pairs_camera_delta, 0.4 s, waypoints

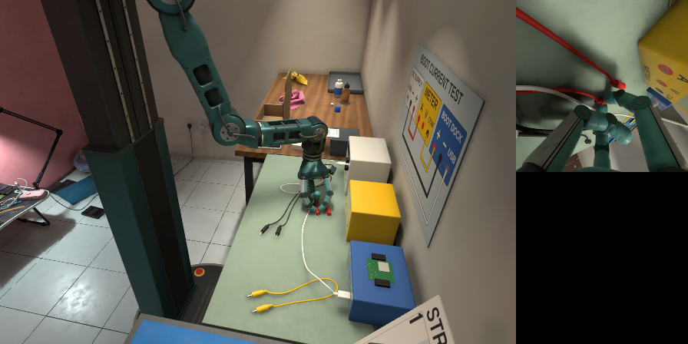R 181 112 972, 8 99 -13, 6 -14 -99, 19, tips 0 29 104, 10 6 150, -11 6 151. Base. Camera 629, -2 -84 -54

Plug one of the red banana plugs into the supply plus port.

position x=+2 y=-30 z=-9 rotation rx=-1.2 ry=-4.4 rz=-2.8 grip=-15 thumb thumb_x=+0 thumb_y=+0 thumb_z=+0 index index_x=-14 index_y=-9 index_z=-9 middle middle_x=+15 middle_y=-9 middle_z=-10 | base forward=+0 left=+0 turn_left=+0.0
